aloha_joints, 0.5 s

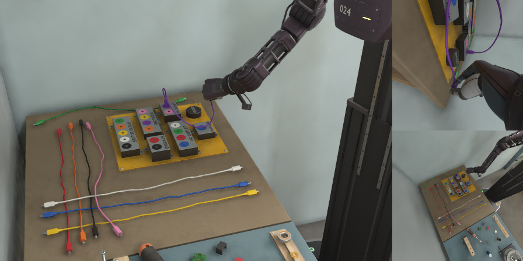R joints -35 34 -3 94 -38 -60 51, 192 -480 37, -30 -68 -67, 92 -40 0, 1, tips 13 29 105, 13 49 106, 6 37 53, -8 35 48, -18 35 43. Torso joints 850. Base. Camera 953 707 829, -43 -72 -55, -86 52 -1
[-0.606, 0.585, -0.046, 1.637, -0.668, -1.054, 0.884, 0.01, 0.013, 0.029, 0.105, 0.013, 0.049, 0.106, 0.006, 0.037, 0.053, -0.008, 0.035, 0.048, -0.018, 0.035, 0.043, 0.850, 0.000, 0.000, 0.000]

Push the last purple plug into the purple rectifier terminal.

[-0.609, 0.634, 0.167, 1.877, -0.238, -1.223, 0.794, 0.00, 0.014, 0.042, 0.100, 0.015, 0.035, 0.101, 0.006, 0.038, 0.052, -0.009, 0.036, 0.047, -0.018, 0.036, 0.042, 0.850, 0.000, 0.000, 0.001]
